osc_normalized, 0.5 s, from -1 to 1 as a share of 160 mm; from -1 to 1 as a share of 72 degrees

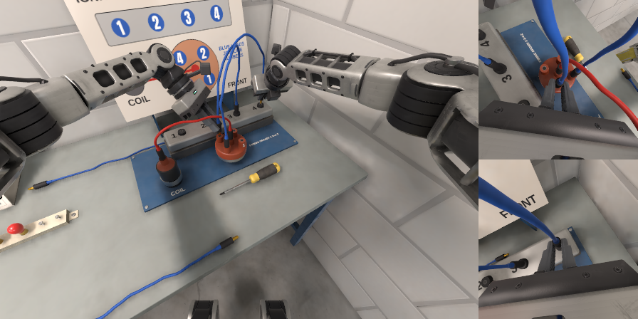R 709 -81 926, 60 15 -78, 24 -97 0, 13. L 548 68 930, -17 -59 -79, -96 28 0, 13. Base. Head 0 50. Camera 117 0 1295, 64 0 -77, 0 -100 0

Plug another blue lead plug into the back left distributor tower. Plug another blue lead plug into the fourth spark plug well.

[0.003, 0.002, -0.078, 0.000, 0.000, 0.000, 0.99, 0.003, 0.004, -0.084, -0.007, 0.000, 0.000, 0.99, 0.000, 0.000, 0.000, 0.000, 0.000]
